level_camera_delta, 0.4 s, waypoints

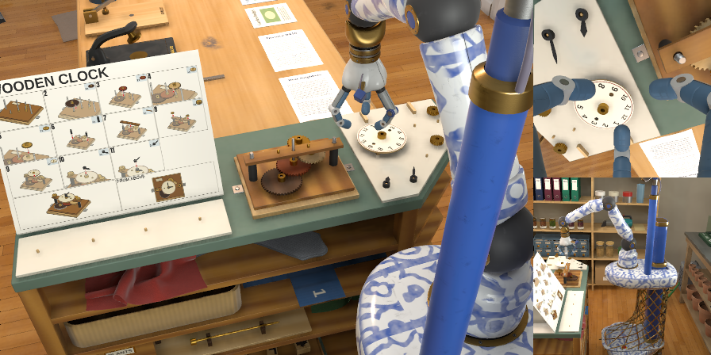R 167 766 1054, 4 100 -5, -74 6 67, 56, tips 0 -36 137, 31 18 138, -31 18 137. Base. Camera 1788, -3 65 76, 100 5 0

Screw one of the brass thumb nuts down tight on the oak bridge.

R606532529502442503499t500500500i500500500m500500500
